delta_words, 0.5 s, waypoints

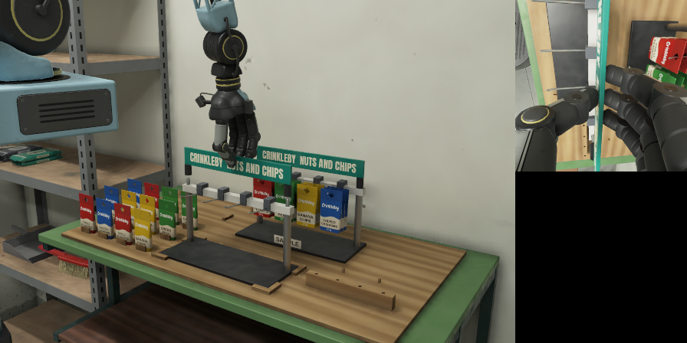R -58 327 1331, 7 99 11, 58 -12 80, 0, tips 0 -13 176, 30 10 178, 0 10 178, -30 10 178. Camera 614, 0 26 96, 100 0 0

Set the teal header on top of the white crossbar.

R left 1 down 4 tipaway 0t500519490i500490496m500489495r500491496
